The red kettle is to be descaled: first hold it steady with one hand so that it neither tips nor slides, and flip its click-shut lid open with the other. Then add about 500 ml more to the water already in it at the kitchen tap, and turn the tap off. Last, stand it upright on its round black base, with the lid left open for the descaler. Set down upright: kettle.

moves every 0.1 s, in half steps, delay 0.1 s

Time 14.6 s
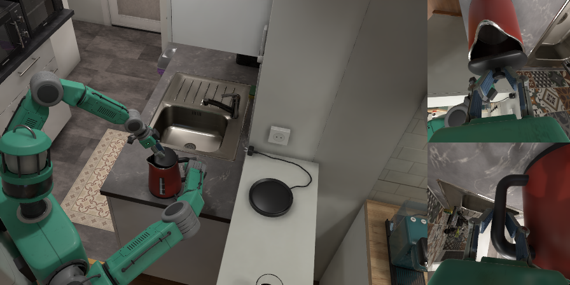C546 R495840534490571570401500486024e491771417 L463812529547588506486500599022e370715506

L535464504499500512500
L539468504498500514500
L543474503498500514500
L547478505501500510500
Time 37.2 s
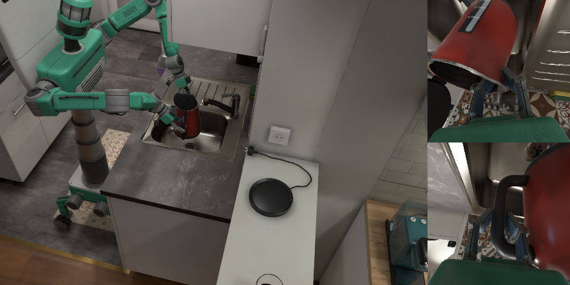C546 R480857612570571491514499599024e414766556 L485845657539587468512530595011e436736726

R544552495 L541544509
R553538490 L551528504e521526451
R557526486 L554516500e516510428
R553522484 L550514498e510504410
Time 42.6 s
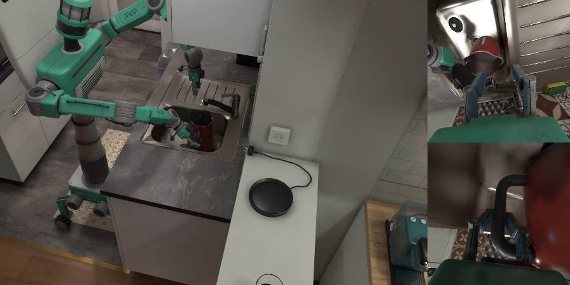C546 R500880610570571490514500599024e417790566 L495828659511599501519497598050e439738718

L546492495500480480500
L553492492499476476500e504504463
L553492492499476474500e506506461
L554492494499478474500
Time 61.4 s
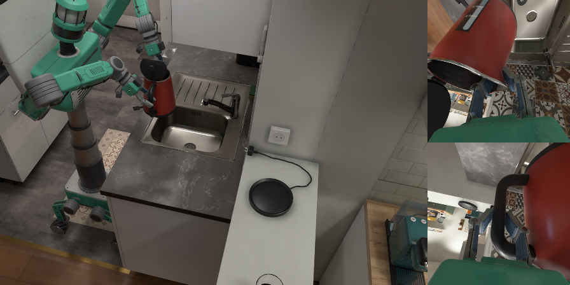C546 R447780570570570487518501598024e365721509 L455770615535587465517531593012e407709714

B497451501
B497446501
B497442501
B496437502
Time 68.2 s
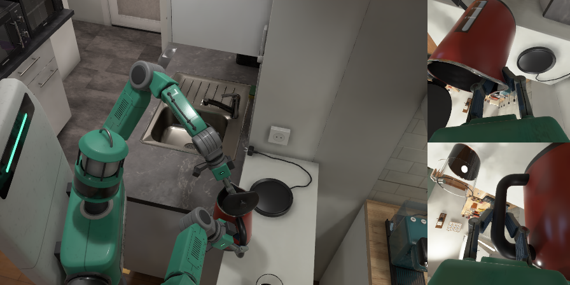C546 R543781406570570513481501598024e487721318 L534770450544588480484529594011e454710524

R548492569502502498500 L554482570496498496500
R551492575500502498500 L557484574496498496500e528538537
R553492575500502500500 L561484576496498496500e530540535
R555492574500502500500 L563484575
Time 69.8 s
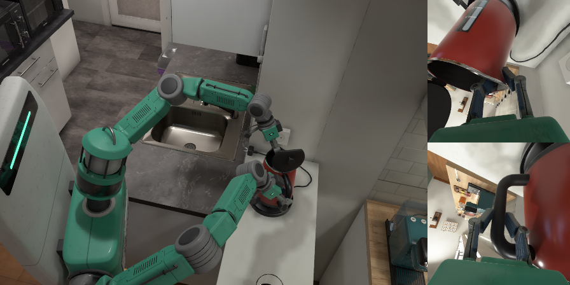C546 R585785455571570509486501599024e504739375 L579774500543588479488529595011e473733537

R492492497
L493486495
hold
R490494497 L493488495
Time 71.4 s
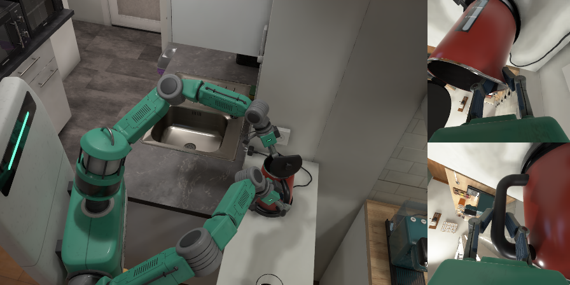C546 R585791454571570509486501599024e505742374 L578781499544587478488530595012e473735539

hold
hold
hold
hold
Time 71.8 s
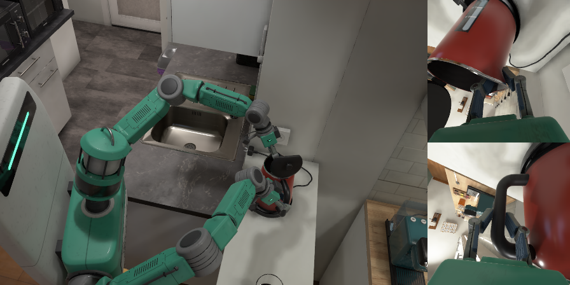C546 R585791454571570509486501599024e505742374 L578781500543587478488530595012e473735539

R494494499502500500522 L498504496498498498533
hold
R496494498
hold
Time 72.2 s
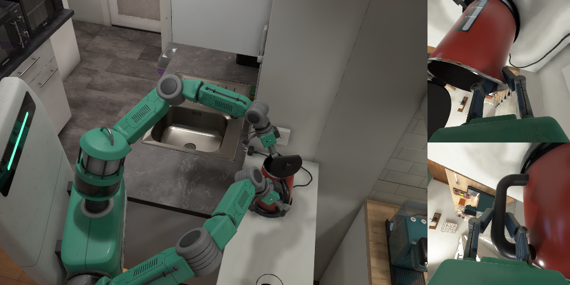C546 R584792455571570509486501599024e506742374 L578781500544587478488530595016e473735539

L498504496
hold
hold
hold
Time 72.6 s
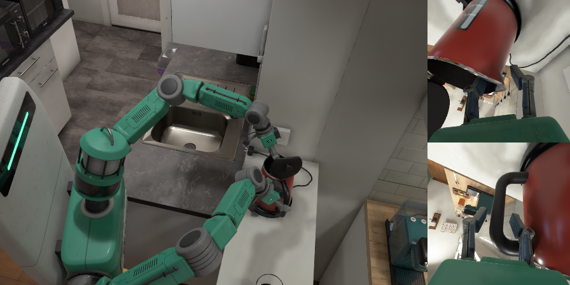C546 R585791455571570510486500599046e506742374 L578782499544587477488531594045e473736539

R493494495 L494492499
R485486494 L488480501
R473472493 L481464506
R461462492 L471448509
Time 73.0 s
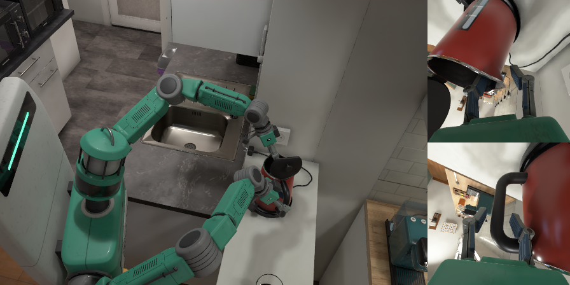C546 R583790454571570510486500599046e505741374 L577779500544587477487531594045e472735539

R451452491 L463442510e481490512
R444444488500498500500 L457442511
R440438487 L441452515
R438436487 L421468515
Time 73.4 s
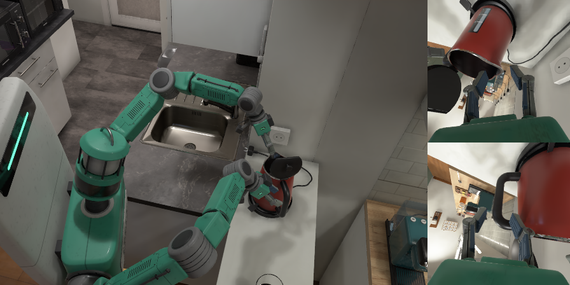C546 R573779453571570511485500599046e501733369 L569768503545587477487531594045e466731543

R443444490 L407482514
R455456493 L401490515e431502552
R475474495 L415494512e445508544
R492490497 L444496506e465508528
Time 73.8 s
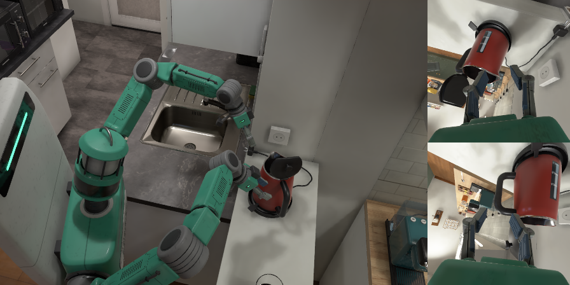C546 R562769451571570511485500599046e496725365 L550765507545586477488531594045e451728553

L472498501
L490500497
hold
hold
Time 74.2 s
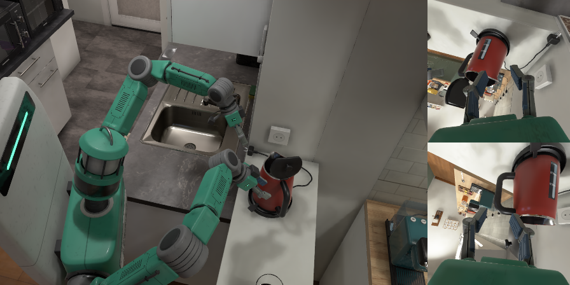C546 R562769451571570510485500599046e496724364 L544765508545587477487531594045e445729557

hold
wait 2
R497496494 L497494494
L497494492
hold
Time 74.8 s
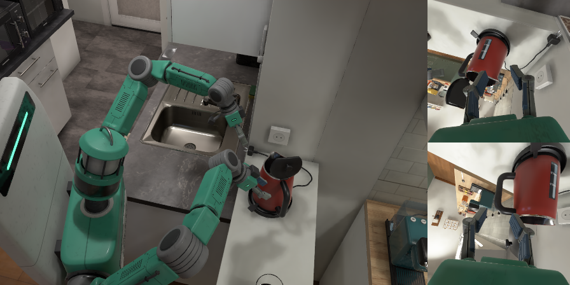C546 R562769451571570510485500599046e496724364 L544765507544587477487531594045e445729557

hold
hold
hold
hold
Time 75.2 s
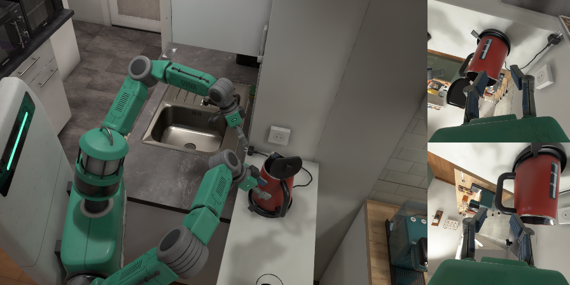C546 R562768451571570511485500599046e496724364 L544765507544587477487531594045e445729557

hold
hold
hold
hold
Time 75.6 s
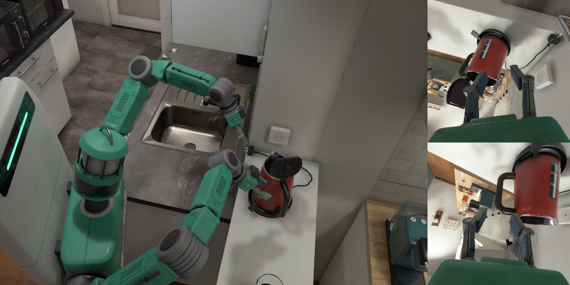C546 R562768451571570511485500599046e496724364 L544765507544587477487531594045e445729557

done
